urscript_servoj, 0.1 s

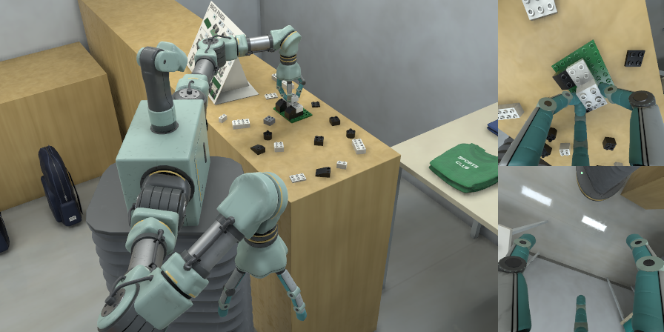R joints 170 80 -131 117 -136 165 117, 277 -440 1246, 0 0 -100, 89 46 0, 142, tips 0 -82 147, 71 41 147, -71 41 147. L joints 82 91 -82 74 -125 108 -17, 328 694 1020, 1 1 -100, 83 55 2, 18, tips 0 37 146, 5 -4 144, -5 -4 145. Torso joints 434. Base. Camera 328 -1118 2048, -7 80 -59, 100 5 -5
servoj([2.9652, 1.4019, -2.2841, 2.0410, -2.3673, 2.8716, 2.0452]) # right
rq_move(0) # right
set_thumb([0.000, -0.082, 0.147]) # right
set_index([0.071, 0.041, 0.147]) # right
set_middle([-0.071, 0.041, 0.147]) # right
servoj([1.4327, 1.5846, -1.4390, 1.2951, -2.1783, 1.8807, -0.3041]) # left
rq_move(223) # left
set_thumb([0.000, 0.037, 0.146]) # left
set_index([0.005, -0.004, 0.144]) # left
set_middle([-0.005, -0.004, 0.145]) # left
set_torso([0.434])
set_base([0.000, 0.000, 0.0000])

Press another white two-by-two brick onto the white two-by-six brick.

servoj([2.9642, 1.4017, -2.2834, 2.0409, -2.3668, 2.8707, 2.0458]) # right
servoj([1.4238, 1.5882, -1.4471, 1.3032, -2.1638, 1.8534, -0.2852]) # left
rq_move(218) # left
set_thumb([0.000, 0.013, 0.138]) # left
set_index([-0.019, 0.011, 0.124]) # left
set_middle([0.018, 0.011, 0.124]) # left
set_base([0.000, 0.000, -0.0002])
